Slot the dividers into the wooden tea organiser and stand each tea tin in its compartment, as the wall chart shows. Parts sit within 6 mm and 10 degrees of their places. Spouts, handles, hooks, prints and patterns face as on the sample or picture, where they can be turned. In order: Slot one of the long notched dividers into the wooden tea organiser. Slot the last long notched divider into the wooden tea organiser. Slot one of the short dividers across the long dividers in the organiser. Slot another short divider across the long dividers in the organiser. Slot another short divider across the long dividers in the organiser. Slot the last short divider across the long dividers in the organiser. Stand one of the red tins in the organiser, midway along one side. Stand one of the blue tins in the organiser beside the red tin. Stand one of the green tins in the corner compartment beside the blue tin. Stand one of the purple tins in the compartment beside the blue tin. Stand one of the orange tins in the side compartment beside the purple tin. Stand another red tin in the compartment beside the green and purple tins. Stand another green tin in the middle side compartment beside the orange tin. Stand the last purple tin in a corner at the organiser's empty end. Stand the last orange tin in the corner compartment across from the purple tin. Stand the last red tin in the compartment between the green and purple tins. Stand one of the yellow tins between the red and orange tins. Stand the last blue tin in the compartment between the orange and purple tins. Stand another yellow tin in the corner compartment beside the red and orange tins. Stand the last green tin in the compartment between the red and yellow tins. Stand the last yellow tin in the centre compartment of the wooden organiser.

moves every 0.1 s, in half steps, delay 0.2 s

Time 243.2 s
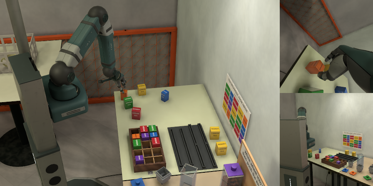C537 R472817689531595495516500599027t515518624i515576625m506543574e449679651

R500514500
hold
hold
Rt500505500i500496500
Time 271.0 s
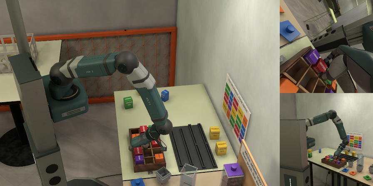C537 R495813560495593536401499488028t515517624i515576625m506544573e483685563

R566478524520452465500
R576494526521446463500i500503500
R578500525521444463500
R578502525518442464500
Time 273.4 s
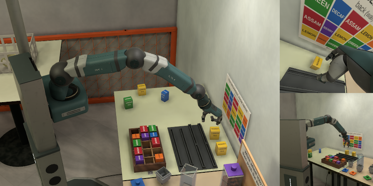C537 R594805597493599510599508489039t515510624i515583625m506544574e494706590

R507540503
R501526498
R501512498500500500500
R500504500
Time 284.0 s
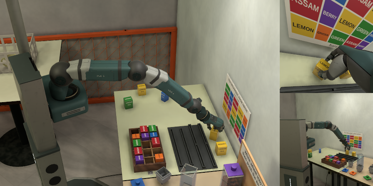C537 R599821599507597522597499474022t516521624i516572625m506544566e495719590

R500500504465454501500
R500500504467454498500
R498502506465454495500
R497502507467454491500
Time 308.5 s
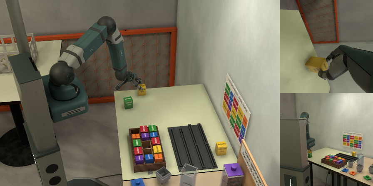C537 R499820701562578503494500600022t515521624i515572625m506544571e458692652

R500500500501502503500
R502498501501508509500m500500498
R504498501501514520500
R506496502501524530500
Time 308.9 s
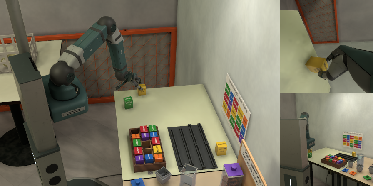C537 R499820701560580502497500600022t515521624i514572625m506544568e458691652

R507496503504534538500
R508496501506540539500
R508498501509542538500
R506498500511544537500
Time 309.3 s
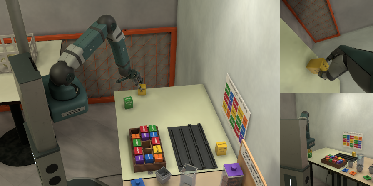C537 R500820701537593493520499598022t515521624i514572625m506544567e458688650

R504498500513546533500
R505498498515546532500
R506500496519546529500
R506500496522548526500
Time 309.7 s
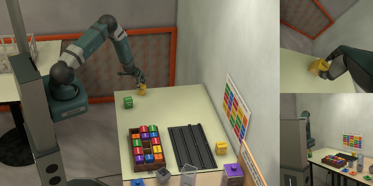C537 R500820701509599495552499585022t515521624i514572625m506544567e460688649

R504502495522548526500
R504502495525546523500
R503502493528546522500
R503502493531544519500
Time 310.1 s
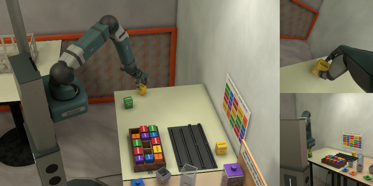C537 R500820701491599513579499561022t515521624i514572625m506544567e462688647

R501500492534542518500
R500490494533538515500
R499476491528530511500
R498456482504506501500
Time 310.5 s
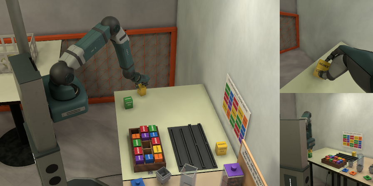C537 R500819701487591539594499533022t515521624i514572625m506544567e463689647

R497444469477482493500
R496454455459464488500
R494474444453454488500
R493486441450450491500
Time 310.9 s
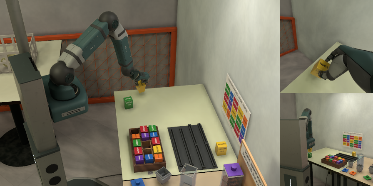C537 R500810694487595528591500541022t515521624i514572625m506544567e461678642

R493490441451446493500
R493490441455444495500
R492490439458442498500
R492492439459440501500
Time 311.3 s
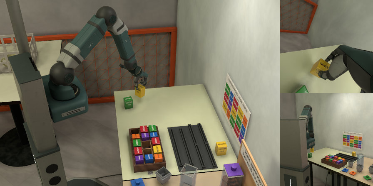C537 R498807679490599488569515571022t515521624i514572625m506544567e460671637

R493492437460440503500
R493492437463438507500
R492492434466436510500
R492492432469436513500
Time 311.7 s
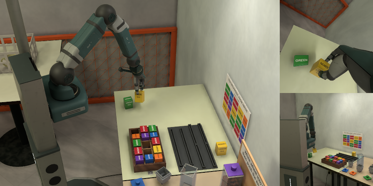C537 R497805664501591458532540586022t515521624i514572625m506544567e460668633

R491492430473436515500
R491490430476436518500
R490490427478436523500
R491490425482436525500
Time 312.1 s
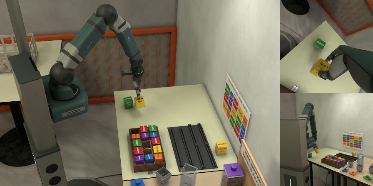C537 R495803649516581444485558580022t515521624i514572625m506544567e462666629

R492490422486436529500
R492488422491438533500
R491486419494438536500
R492486417501442541500
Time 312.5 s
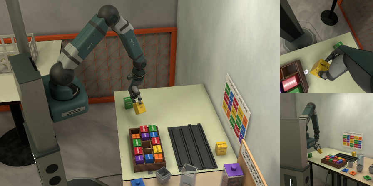C537 R494801632526580446439557555022t515521624i514572625m506544567e465665624

R492486417506444543500t499505500i502495500
R495486414514448546500
R495486414520452547500
R497488421524460542500
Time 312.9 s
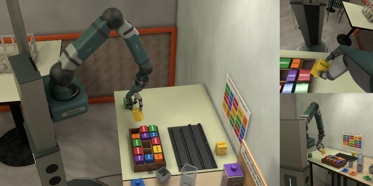C537 R492798613520590461408530523022t514521625i515572625m506544567e471666613

R498490435526470536500
R497506458518482524500
R498520482508492512500
R501518498t501505499i500495499
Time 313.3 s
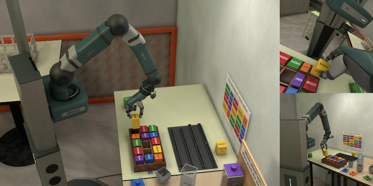C537 R491797599502598481400502503022t514521625i516572626m506544567e476668602

R500510504
R499504502
R500502500
hold
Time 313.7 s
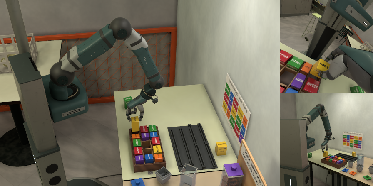C537 R491800599500598482400500502022t514521625i515572625m506544567e478671602

hold
R497512507498498499500
R494524515
R496534511496500499500t502506499
R499536504
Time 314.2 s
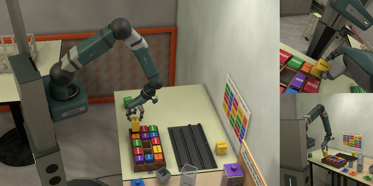C537 R490802600501598482400501501022t514521625i515572625m506544567e479673604

R500534496
R502528494
R504526491501502498500
R503526488501504498500
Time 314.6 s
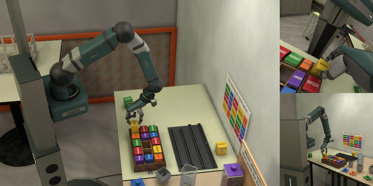C537 R490809600501598480400501502022t516521624i515572625m506544567e482678605

R499526491
R496524499
R497514501
R499504502
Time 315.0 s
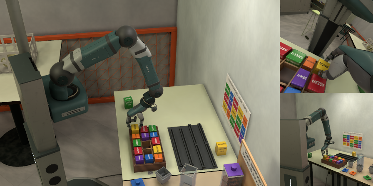C537 R490815599501598481400502504022t516521624i515572625m506544567e485683604

hold
hold
Rt500502500i500497500
Rt500500501i500499500
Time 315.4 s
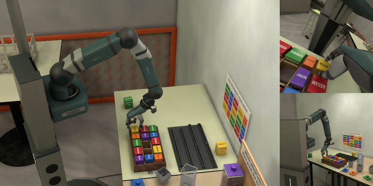C537 R490816599501598481400502504022t516521624i515572625m506544567e485683604

Rt500498500i500502500
Rt500496500i500504500
Ri500504500
Rt500496500
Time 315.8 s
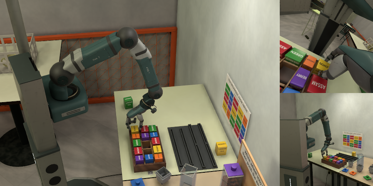C537 R490816599501598481400502504024t516520625i515574626m506544567e485683604

Rt500495500
Rt500495500
Rt500494500
Rt500494500
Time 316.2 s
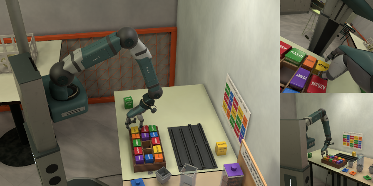C537 R490816599501598481400502504026t516519624i515577626m506544567e485683604

R502492501t500493500
R501474503
R497464518495504485500t500492500i500502500m500500503
R485468548491510462500t500498500m500500505
